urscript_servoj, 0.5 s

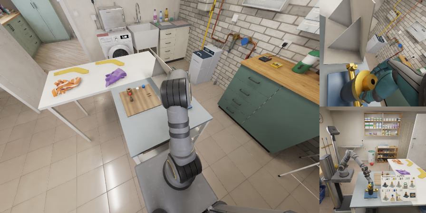R joints 2 28 -36 98 4 25 22, 484 -298 149, -1 1 -100, 57 -82 -2, 49, tips 13 8 105, 17 69 105, 3 70 105. Torso joints 578. Base. Head -26 50. Camera 9 125 696, 58 -28 -77, -44 -90 0
servoj([0.0429, 0.4933, -0.6323, 1.7121, 0.0738, 0.4351, 0.3790])
rq_move(100)
set_thumb([0.013, 0.008, 0.105])
set_index([0.017, 0.069, 0.105])
set_middle([0.003, 0.070, 0.105])
set_torso([0.578])
set_base([0.000, 0.000, 0.0000])
set_head([-0.4538, 0.8720])

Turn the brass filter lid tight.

servoj([0.9939, 0.5648, 0.2725, 1.4986, 0.5340, 0.7603, -1.2717])
rq_move(118)
set_thumb([0.013, 0.012, 0.105])
set_index([0.017, 0.067, 0.105])
set_middle([0.003, 0.068, 0.105])
set_base([0.000, 0.000, 0.0002])
set_head([-0.4521, 0.8718])
